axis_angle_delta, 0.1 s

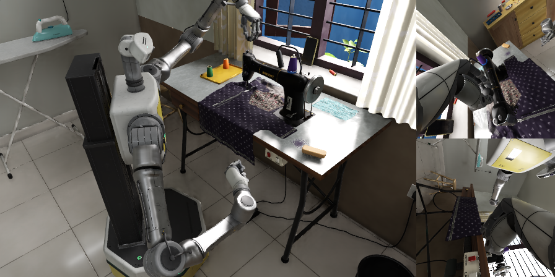R 432 -177 717, 62 73 -29, -59 68 45, 0, tips 22 48 87, 19 52 135, 6 47 80, -11 44 71. L 607 346 1084, 1 -1 -100, -59 81 -1, 16, tips 16 -33 134, 27 -63 135, 8 -66 136, -11 -47 60. Base. Camera 165 -1117 1607, 11 79 -60, 98 -17 -5

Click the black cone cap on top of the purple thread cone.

right rotation: 0.55 -0.60 0.59 0.1; thumb: 0.0 0.1 0.1; index: -0.1 0.1 0.0; middle: 0.0 0.0 0.0; ring: 0.0 0.0 0.0
left position: 2.7 -5.0 0.0; rotation: -0.07 -0.12 -0.99 3.0; gripper: 0.1; thumb: 0.3 -3.7 -1.7; index: -0.5 1.8 -0.8; middle: -0.3 1.9 -1.0; ring: 0.0 0.1 0.0
base: 0.0 0.0 0.0
